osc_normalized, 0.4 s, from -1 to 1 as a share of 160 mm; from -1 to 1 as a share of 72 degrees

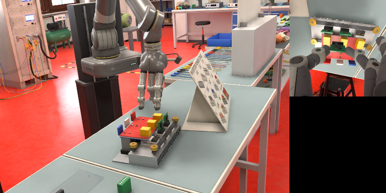R 619 -104 210, -1 0 -100, 58 -81 -1, 34, tips 0 -30 175, 30 95 176, 0 27 177, -30 95 176. Base. Camera 1519 -767 606, -78 53 -34, 58 81 -8

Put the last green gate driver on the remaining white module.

[0.329, -0.377, -0.302, -0.002, 0.000, -0.044, 0.75, 0.000, 0.000, 0.000, 0.000, 0.000, 0.000, 0.000, 0.000, 0.000, 0.000, 0.000, 0.000, 0.000, 0.000, 0.000]
